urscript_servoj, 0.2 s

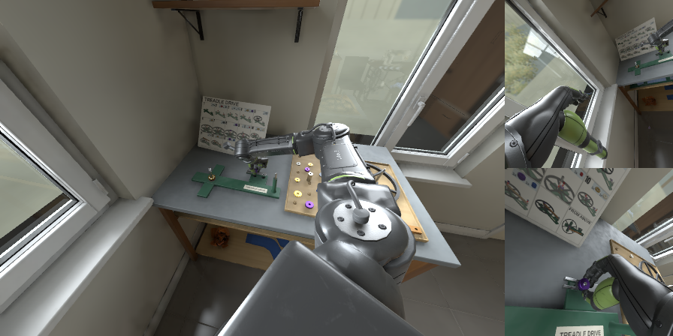R joints 74 66 -96 88 47 -83 113, 466 -519 56, -1 -2 -100, 15 -99 1, 12, tips 13 35 123, 23 66 125, 6 57 124, -10 43 56, -22 42 51. L joints 116 84 -31 130 -54 102 -142, 205 270 500, 24 -11 -97, -87 43 -26, 96, tips 15 12 123, 21 -106 124, 4 -106 125, -13 -107 122, -28 -104 102. Torso joints 401. Base. Head -48 42. Camera 76 -63 617, 50 -55 -67, -74 -67 0
servoj([1.2861, 1.1595, -1.6700, 1.5339, 0.8243, -1.4416, 1.9796]) # right
rq_move(224) # right
set_thumb([0.013, 0.035, 0.123]) # right
set_index([0.023, 0.066, 0.125]) # right
set_middle([0.006, 0.057, 0.124]) # right
set_ring([-0.010, 0.043, 0.056]) # right
set_little([-0.022, 0.042, 0.051]) # right
servoj([2.0212, 1.4733, -0.5413, 2.2679, -0.9402, 1.7835, -2.4858]) # left
rq_move(0) # left
set_thumb([0.015, 0.012, 0.123]) # left
set_index([0.021, -0.106, 0.124]) # left
set_middle([0.004, -0.106, 0.125]) # left
set_ring([-0.013, -0.107, 0.122]) # left
set_little([-0.028, -0.104, 0.102]) # left
set_torso([0.401])
set_base([0.000, 0.000, 0.0000])
set_head([-0.8364, 0.7338])

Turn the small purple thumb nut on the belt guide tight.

servoj([1.2878, 1.1324, -1.6573, 1.5056, 0.8457, -1.4820, 2.0111]) # right
rq_move(255) # right
set_thumb([0.022, 0.066, 0.108]) # right
set_index([0.021, 0.048, 0.119]) # right
set_middle([0.006, 0.046, 0.118]) # right
set_ring([-0.010, 0.043, 0.055]) # right
set_little([-0.021, 0.041, 0.051]) # right
servoj([2.0199, 1.4758, -0.5417, 2.2678, -0.9399, 1.7821, -2.4884]) # left
set_base([0.000, 0.000, -0.0004])
